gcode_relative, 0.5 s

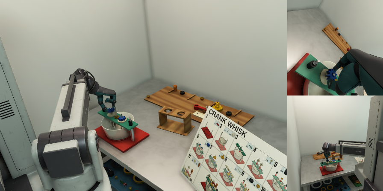R 374 445 1002, 2 -20 -98, 100 9 0, 7, tips 16 27 122, 16 67 123, 7 33 70, -8 29 64, -17 31 56. Base. Camera -63 -720 1701, 42 78 -47, 84 -52 -11

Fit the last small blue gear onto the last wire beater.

G91 G1 X0.0 Y0.6 Z-9.5 A0.0 B-0.1 C-4.0 S0.0
